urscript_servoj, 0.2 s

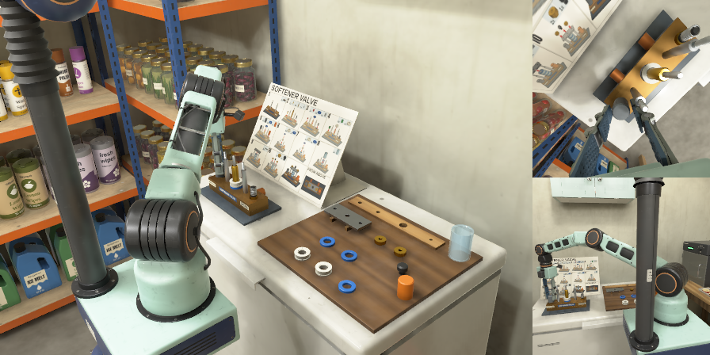R joints -44 64 23 43 -21 76 -86, 447 539 95, 0 0 -100, -55 -83 0, 42. Torso joints 379. Base. Camera -235 -722 784, 50 73 -46, 81 -59 -7
servoj([-0.7719, 1.1247, 0.3974, 0.7472, -0.3665, 1.3213, -1.5071])
rq_move(177)
set_torso([0.379])
set_base([0.000, 0.000, 0.0000])

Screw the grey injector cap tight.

servoj([-0.7728, 1.1253, 0.3957, 0.7464, -0.3653, 1.3218, -1.5009])
set_base([0.000, 0.000, -0.0001])
